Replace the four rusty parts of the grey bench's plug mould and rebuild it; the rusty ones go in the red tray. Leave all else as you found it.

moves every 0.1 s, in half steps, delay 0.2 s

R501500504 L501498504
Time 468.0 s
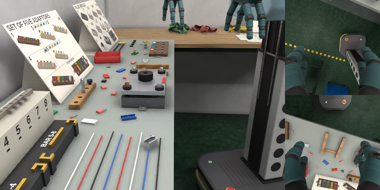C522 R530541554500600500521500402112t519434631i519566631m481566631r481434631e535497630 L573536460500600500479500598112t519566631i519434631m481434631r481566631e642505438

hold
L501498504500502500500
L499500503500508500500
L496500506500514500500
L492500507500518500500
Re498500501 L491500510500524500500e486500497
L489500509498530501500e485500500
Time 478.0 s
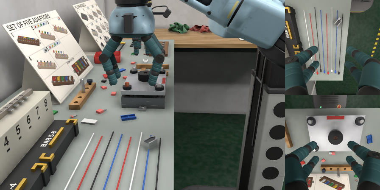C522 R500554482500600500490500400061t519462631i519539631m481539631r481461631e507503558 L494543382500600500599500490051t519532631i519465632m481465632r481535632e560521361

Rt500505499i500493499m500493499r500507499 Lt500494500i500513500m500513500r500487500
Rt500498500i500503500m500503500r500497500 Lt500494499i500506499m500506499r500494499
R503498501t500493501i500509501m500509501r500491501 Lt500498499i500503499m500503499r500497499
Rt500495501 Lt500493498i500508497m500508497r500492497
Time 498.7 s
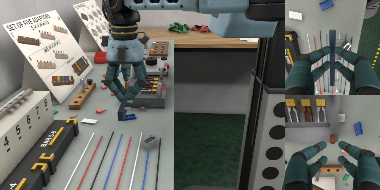C522 R481571462500600500490500400024t518480631i519520631m481520631r481480631e507510534 L489563406500600500599500490005t518510630i519489630m481489630r481511630e549502360

R503530503
R503518501
hold
hold
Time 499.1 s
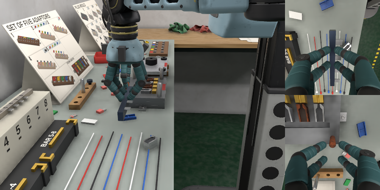C522 R480577462500600500490500400024t518480631i519520631m481520631r481480631e507513534 L489563406500600500599500490005t518510630i519489630m481489630r481511630e549502360

Rt500505500i500495500m500495500r500505500
hold
R503498503i500495500m500494500r500506500
Rt500505500i500495500m500494500r500505500
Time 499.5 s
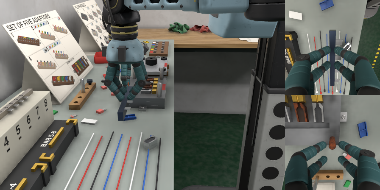C522 R480578462500600500490500400020t518482631i519518631m481518631r481482631e507513533 L489563406500600500599500490005t518510630i519489630m481489630r481511630e549502360

Rt500503499i500496498m500495498r500505498
Rt500512495i500482492m500482492r500518492
Rt500518491i500472484m500473484r500528484
R503492501t500519490i500470483m500474484r500527484
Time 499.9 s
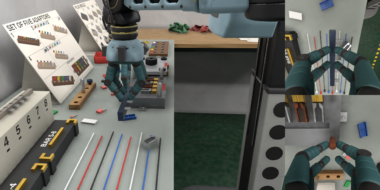C522 R480577462500600500490500400011t518487631i519514631m481512631r481488631e507513534 L489563406500600500599500490005t518510630i519489630m481489630r481511630e549502360

R503484501
R503478503i500472484m500478487r500521487
R503478503
R503482503r500522486
